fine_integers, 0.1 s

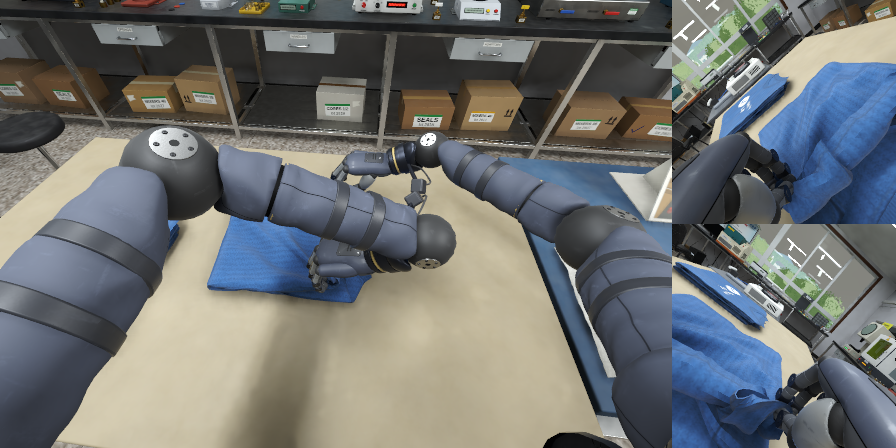R 643 -88 65, 11 43 -90, 22 87 44, 0, tips 18 51 119, 24 59 126, 4 55 125, -13 51 122, -28 52 109. L 426 -35 66, 8 19 -98, -38 -90 -21, 0, tips 18 -53 118, 22 -63 127, 4 -56 125, -13 -50 122, -28 -52 109. Base. Head -7 49. Camera 128 -10 547, 66 -8 -75, -12 -99 0
64309,-8795,6547,3773,29841,6985,0,1781,5082,11918,2356,5869,12587,413,5497,12476,-1251,5051,12202,-2760,5241,10912,42623,-3540,6606,-28759,5899,-648,0,1766,-5276,11843,2202,-6307,12700,418,-5576,12518,-1258,-5045,12196,-2758,-5226,10894,0,0,0,-1206,8495

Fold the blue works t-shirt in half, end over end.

64240,-8960,6249,3657,29856,6918,0,2044,7565,10341,1897,3307,11393,426,4549,11987,-1252,5044,12203,-2752,5237,10913,42547,-3730,6384,-28774,5917,-661,0,2033,-7544,10406,1952,-3317,11386,492,-4457,11929,-1259,-5038,12197,-2750,-5222,10895,0,0,1,-1194,8496
